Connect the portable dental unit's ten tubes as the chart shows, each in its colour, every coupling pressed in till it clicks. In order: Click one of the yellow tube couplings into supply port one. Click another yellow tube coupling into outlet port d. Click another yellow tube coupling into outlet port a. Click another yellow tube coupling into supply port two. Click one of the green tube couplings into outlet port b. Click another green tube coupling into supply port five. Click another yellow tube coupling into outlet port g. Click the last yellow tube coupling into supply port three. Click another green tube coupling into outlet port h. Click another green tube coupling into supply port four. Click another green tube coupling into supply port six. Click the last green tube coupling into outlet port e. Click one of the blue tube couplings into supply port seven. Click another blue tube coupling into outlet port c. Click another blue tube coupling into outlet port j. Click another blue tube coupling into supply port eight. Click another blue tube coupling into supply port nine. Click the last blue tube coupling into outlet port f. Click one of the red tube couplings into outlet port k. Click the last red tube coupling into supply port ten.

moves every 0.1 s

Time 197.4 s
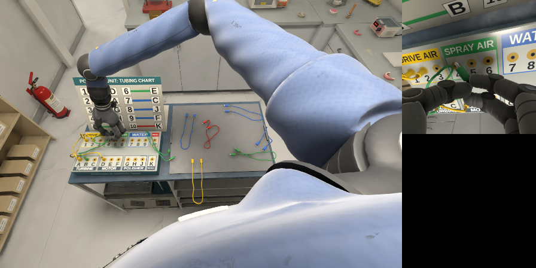C559 R389695367481596477594511469000t500492659i515510660m485502660e503569393 E475558

R499495500492529509500
R498495501490529509500
R498496501489529509500e546532503
R498497501487528509500
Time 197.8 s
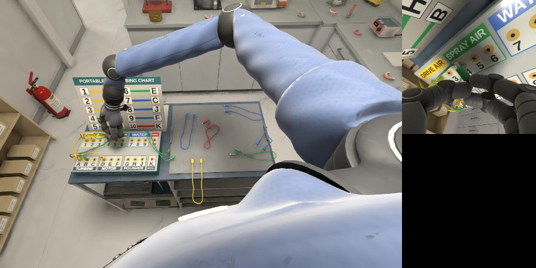C559 R388693368459588477569513429000t500492659i515510660m485502660e524581397 E475558

R497498500486526509500
R496499501484526509500
R496500501483525509500
R497502501481524509500
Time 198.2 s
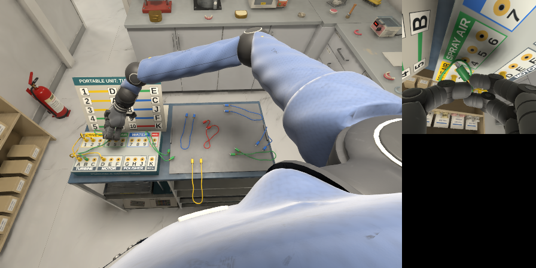C559 R385692369440576476536499407000t500492659i515510660m485502660e541597394 E475558

R496503500480523509500
R497504499481521509500
R497505498482517508500
R496508498486512506500
